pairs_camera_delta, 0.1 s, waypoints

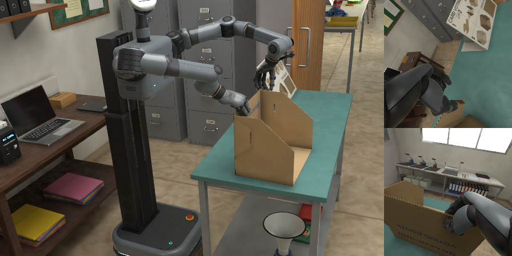R 217 -70 1752, 36 62 70, 86 7 -51, 0, tips 17 39 123, 24 52 125, 6 52 124, -13 53 121. L 369 -201 2021, 6 97 22, 47 17 -87, 43, tips 17 -17 124, 26 -77 125, 6 -77 125, -15 -75 121. Base. Camera 937, -7 -91 -41

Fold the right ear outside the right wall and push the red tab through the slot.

R: position x=+1 y=+11 z=+5 rotation rx=+0.2 ry=+0.0 rz=+1.0 grip=+1 thumb thumb_x=+5 thumb_y=+33 thumb_z=-18 index index_x=-2 index_y=-21 index_z=-11 middle middle_x=+0 middle_y=-12 middle_z=-6 ring ring_x=+0 ring_y=-5 ring_z=-2 | L: position x=-26 y=-4 z=-55 rotation rx=+4.5 ry=+11.3 rz=-2.6 grip=+43 thumb thumb_x=+0 thumb_y=+24 thumb_z=+0 index index_x=+3 index_y=-23 index_z=+0 middle middle_x=+0 middle_y=-24 middle_z=+0 ring ring_x=-2 ring_y=-23 ring_z=+0 | base forward=+0 left=+0 turn_left=+0.0
